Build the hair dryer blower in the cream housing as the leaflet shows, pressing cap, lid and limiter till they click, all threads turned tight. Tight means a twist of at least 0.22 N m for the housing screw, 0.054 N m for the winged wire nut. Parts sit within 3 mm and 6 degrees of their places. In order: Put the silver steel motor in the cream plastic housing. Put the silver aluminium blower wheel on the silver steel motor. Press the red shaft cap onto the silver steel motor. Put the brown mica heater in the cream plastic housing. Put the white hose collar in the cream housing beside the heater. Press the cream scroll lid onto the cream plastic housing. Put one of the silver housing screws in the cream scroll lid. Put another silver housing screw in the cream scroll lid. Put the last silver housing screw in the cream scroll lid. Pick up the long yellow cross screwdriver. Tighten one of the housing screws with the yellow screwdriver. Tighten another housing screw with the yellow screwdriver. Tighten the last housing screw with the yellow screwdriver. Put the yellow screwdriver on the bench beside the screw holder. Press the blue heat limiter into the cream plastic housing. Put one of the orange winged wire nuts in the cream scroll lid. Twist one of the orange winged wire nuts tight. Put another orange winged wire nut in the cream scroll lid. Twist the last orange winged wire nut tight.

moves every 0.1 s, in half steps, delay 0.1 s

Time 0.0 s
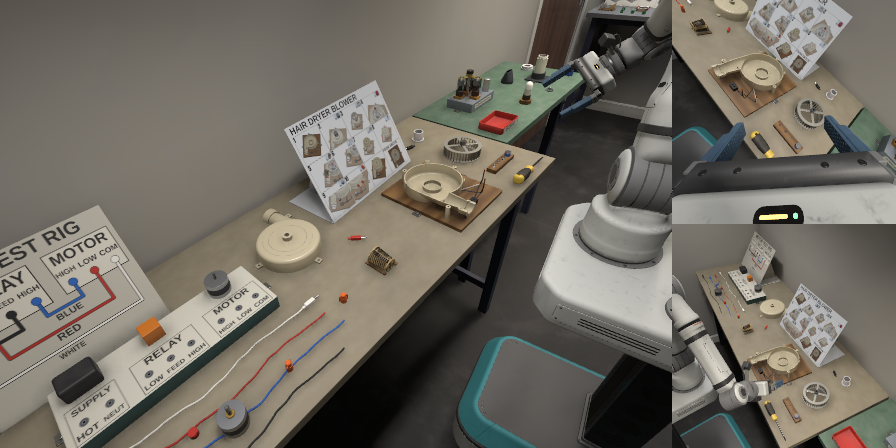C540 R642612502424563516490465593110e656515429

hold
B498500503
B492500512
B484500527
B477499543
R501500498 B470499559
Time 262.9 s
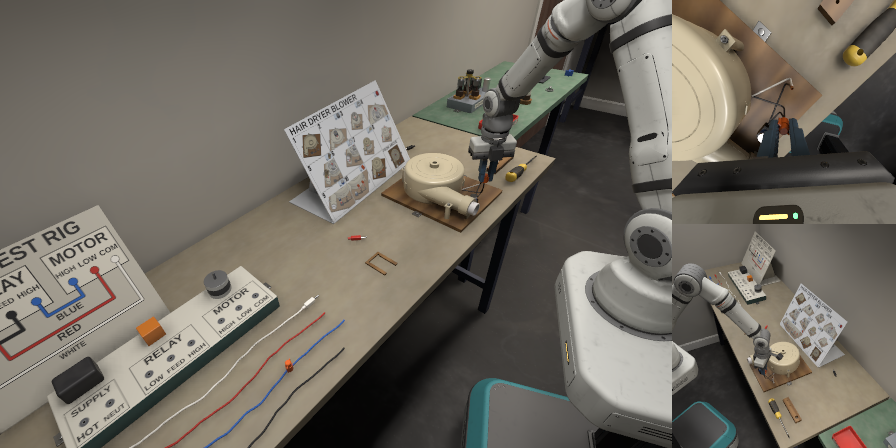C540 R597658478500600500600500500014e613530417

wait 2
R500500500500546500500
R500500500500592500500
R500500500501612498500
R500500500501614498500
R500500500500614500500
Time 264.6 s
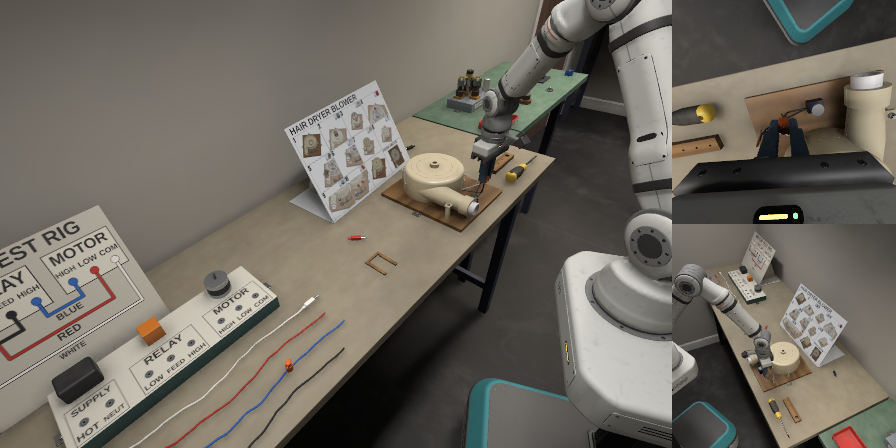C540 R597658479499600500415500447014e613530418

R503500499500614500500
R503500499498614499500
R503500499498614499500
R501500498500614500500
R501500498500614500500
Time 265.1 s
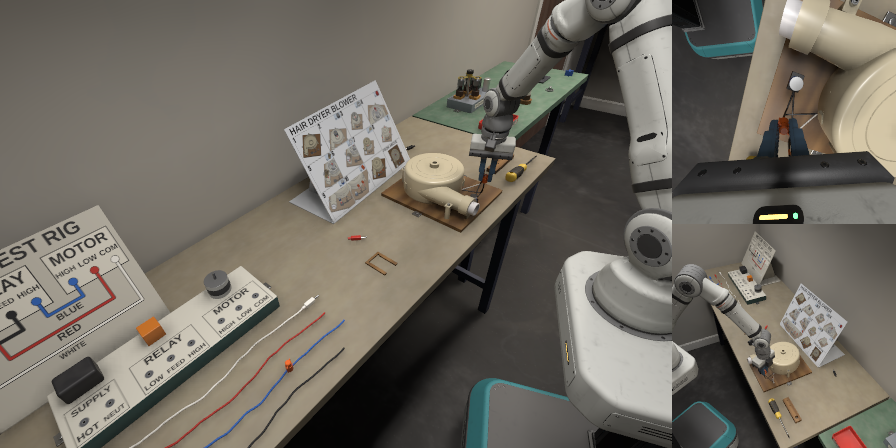C540 R597658479499600500411499545014e613530418

R501500498500614500500
R501500498500610500500
R501500498498582499500
R501500498500552500500
R500500500500536500500
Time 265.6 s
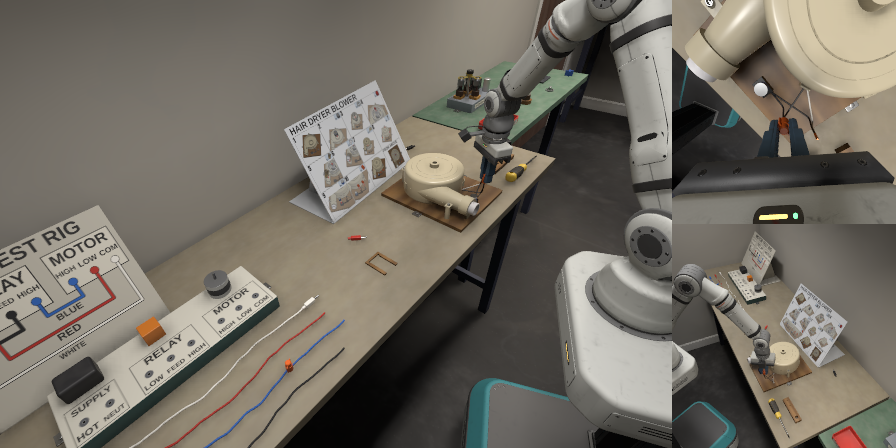C540 R597658478499600500484499599014e613530418

R500500500500532500500
R500500500500532500500
R500500500500530500500
R500500500500524500500
R500500500500516500500
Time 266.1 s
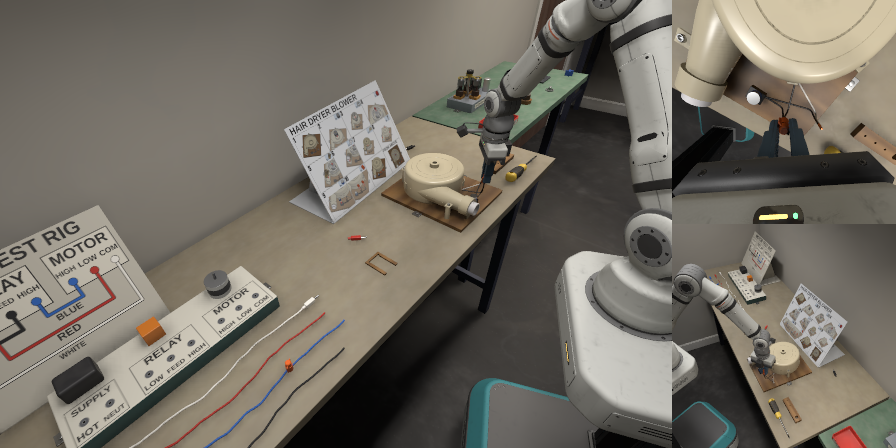C540 R597659478499600501514499599014e613530418

R500500500500512500500
R500500500500510500500
R500500500500510500500
R500500500498512499500
R500500500498512499500
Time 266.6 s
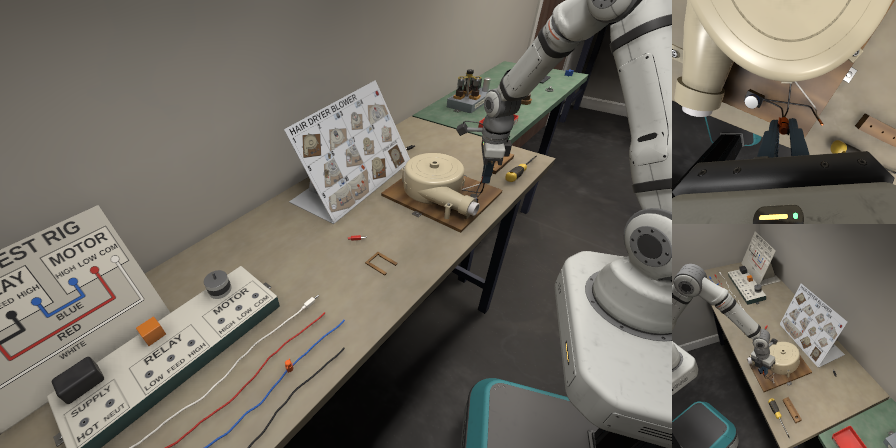C540 R597659478499600501525499597014e613530418

R500500500500510500500
R500500500500498500500
hold
hold
hold
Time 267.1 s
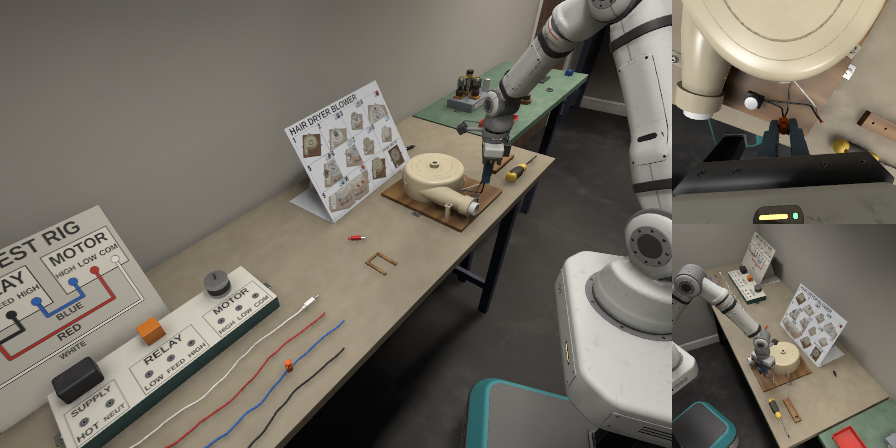C540 R597659478500600500528500596014e613530418

hold
R500500500500500500516
hold
hold
hold
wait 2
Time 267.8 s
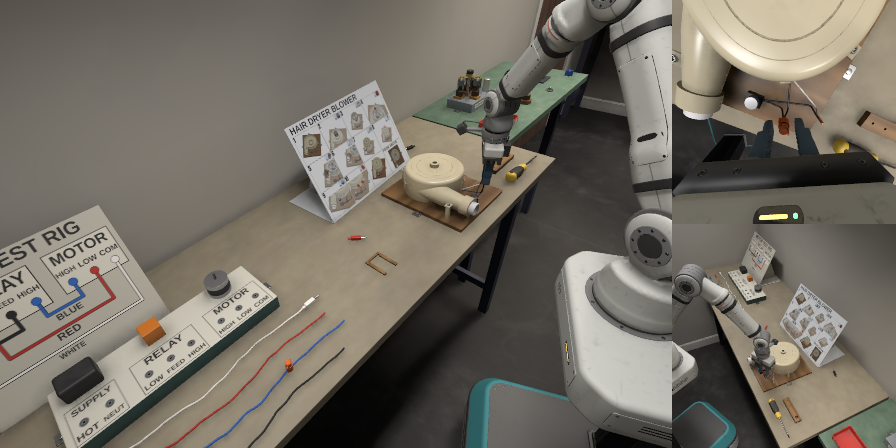C540 R597659478500600500528500596030e613530418

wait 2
R497472497
R487448487502496501500
R459446459500480500500
R431466430498462499506
R418484424496446499500
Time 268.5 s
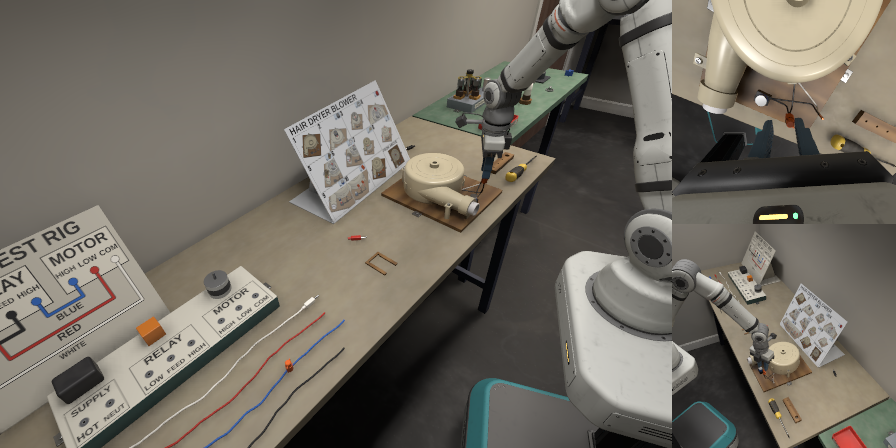C540 R594651474499600501522500597030e612526411

R426496426494438498500
R438502434492434499500
R443504443492434499500
R447504446492434499500
R447504446492436499500
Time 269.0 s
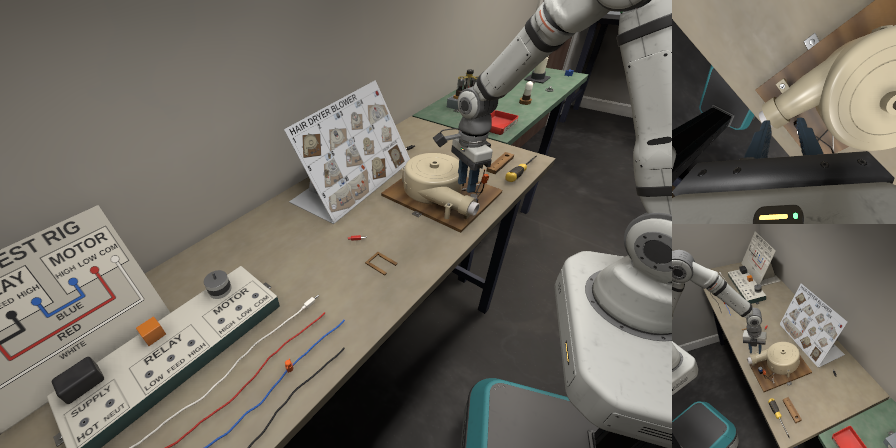C540 R575649456502600496469504595036e604523402

R448504447492436499500
R448504448491434501500
R448504448493434502500
R448504448493436502500
R448504448493436502500
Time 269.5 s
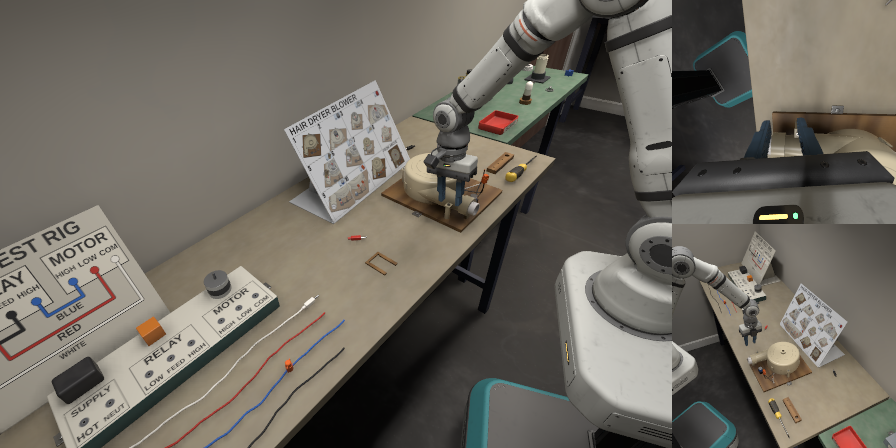C540 R561650443506600492421509561036e596523398

R450504449493436502500
R450504449493436502500
R448504448493436502500
R448504448493434502500
R448504448493434502500
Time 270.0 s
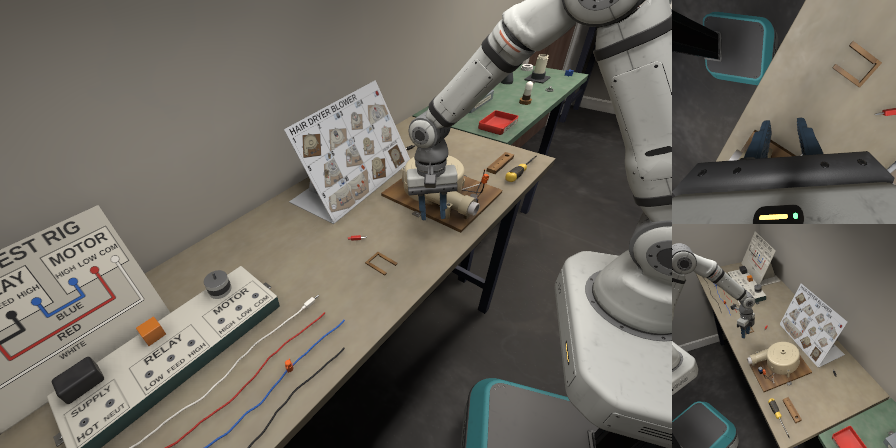C540 R547651429510599492401510506036e588524393

R448504448492436504500
R447504450492436504500
R447504450492436504500
R448504448493436502500
R446504448492436504500
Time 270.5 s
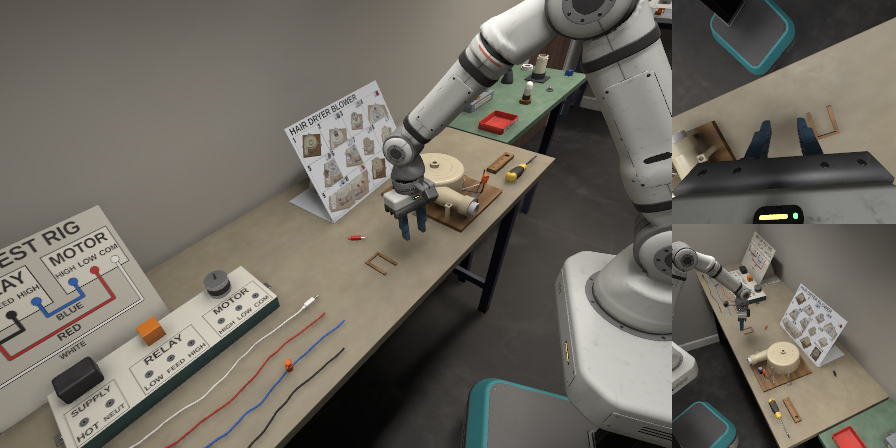C540 R534653416513599493414507449036e580526387

R446504448492434504500
R446504448492434504500
R446504448492436504500
R444504447494436504500
R444506447494436504500
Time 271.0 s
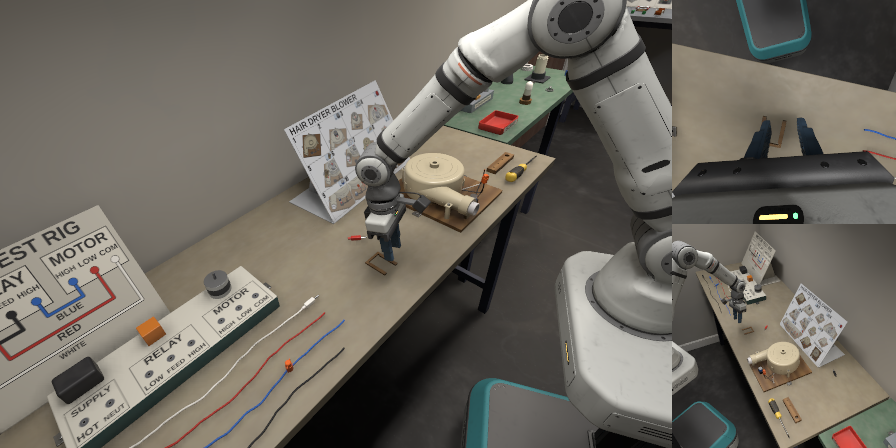C540 R519654402514599494458501409036e572529381

R443504445494436504500
R443504445492436504500
R442504447492434504500
R442506447494434504500
R441506444494436506500
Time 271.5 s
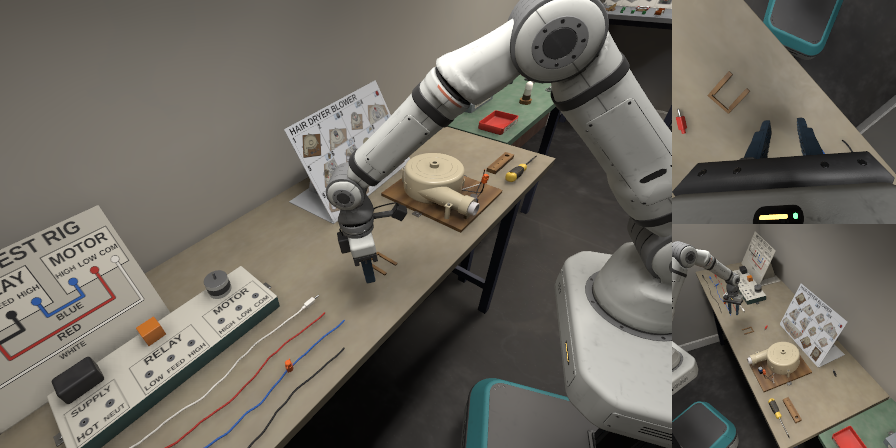C540 R504655388513599497516495401036e563534373

R440504441494436506500
R439504443494436506500
R439506443496436507500
R439506443496436507500
R438506441496434507500
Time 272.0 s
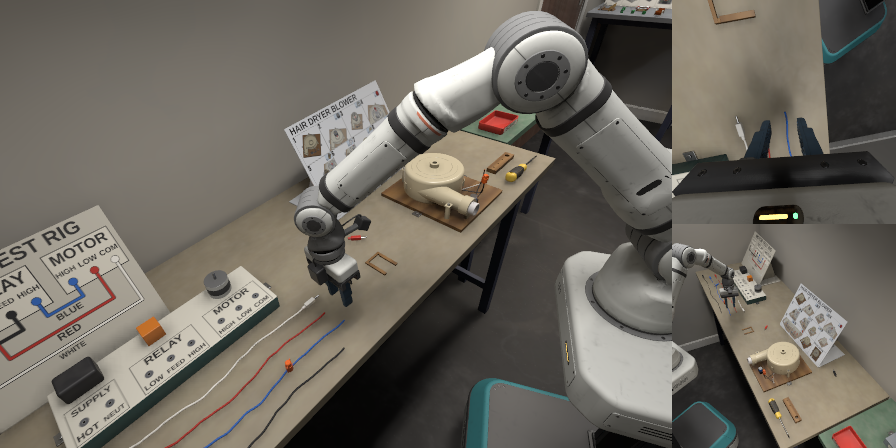C540 R488656373509600499568493427036e556540366

R431508436497434508500
R425512430497438509500
R421520427499448510500
R426526431499460508500
R444534447500474506500
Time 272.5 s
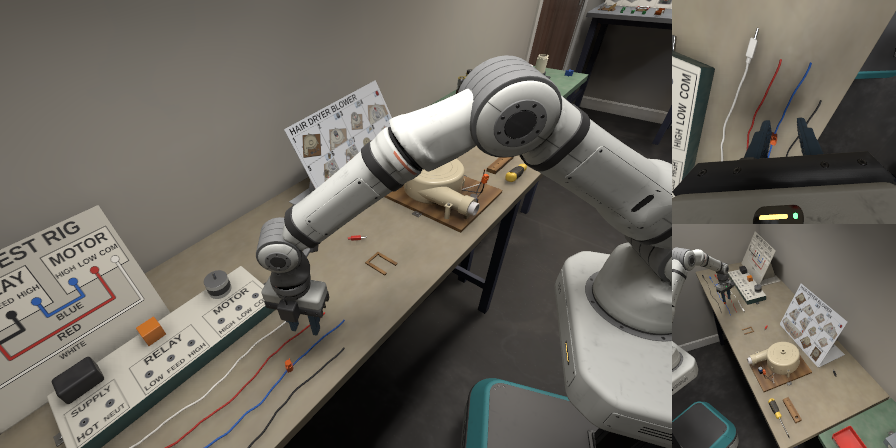C540 R470659356502600500597498475036e547550357

R465538467499488504500
R484526486499496502500
hold
hold
hold
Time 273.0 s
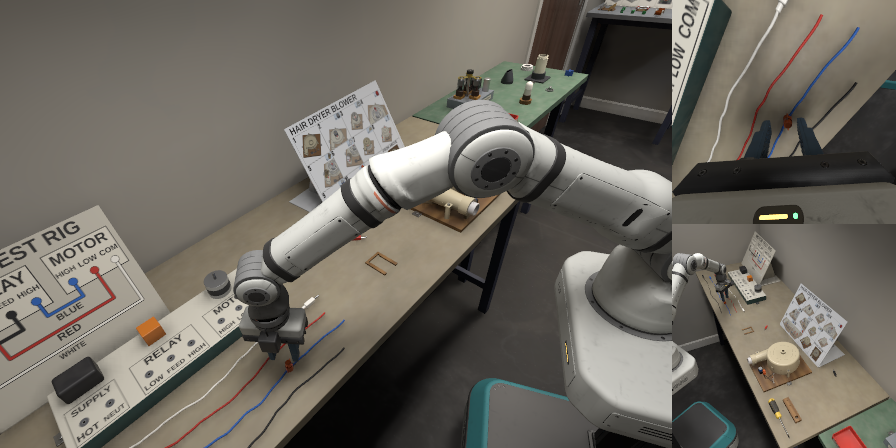C540 R461666348500600501599500487036e541560352

hold
hold
R506518496
R507534492
R505538491
